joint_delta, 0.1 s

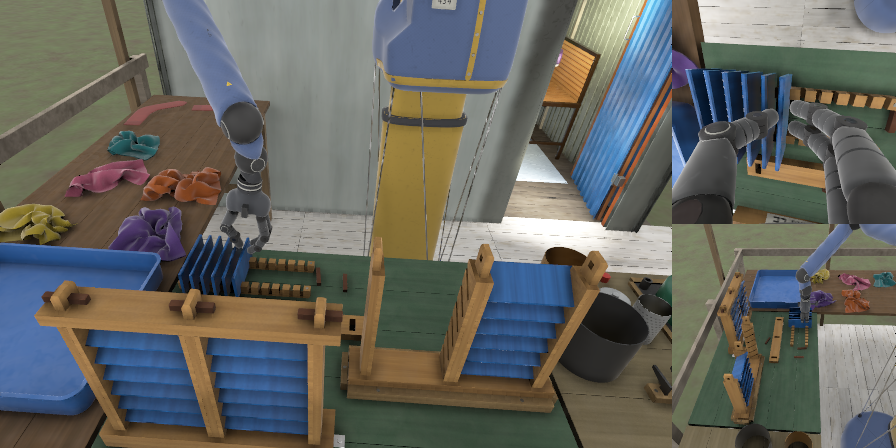R joints 87 67 -123 106 -61 -17 37, 587 -564 903, 0 -14 -99, 0 99 -14, 13, tips 0 -19 176, 15 17 178, -15 17 178. Torso joints 928. Base. Camera 1442 -305 1613, -81 -2 -59, -5 100 4

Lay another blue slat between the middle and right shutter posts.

R488496500491513497494499t500501500i500500501m500499500 B500500500
